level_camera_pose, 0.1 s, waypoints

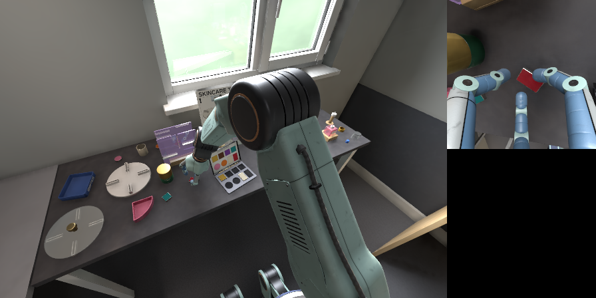R -136 631 465, -33 94 11, 90 35 -28, 36, tips 0 -26 147, 23 13 147, -22 13 147. Base. Camera 669, 0 71 71, 100 0 0
R466658366467594511590535472036t500500500i500500500m500500500 B500500500

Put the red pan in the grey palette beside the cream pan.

R466660366467594510591535476026t500505499i496498499m503498500
